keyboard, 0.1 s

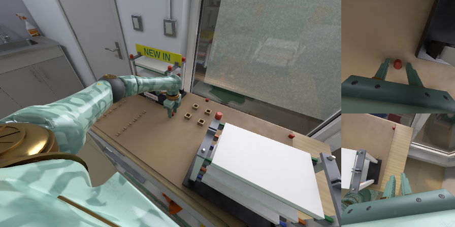R 487 211 7, 23 91 35, 97 -19 -15, 15. L 11 535 535, 0 100 0, 56 0 83, 45. Base. Head 34 45. Camera 562, 0 71 71, 100 0 0

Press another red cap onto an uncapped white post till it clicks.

L> f1 x40
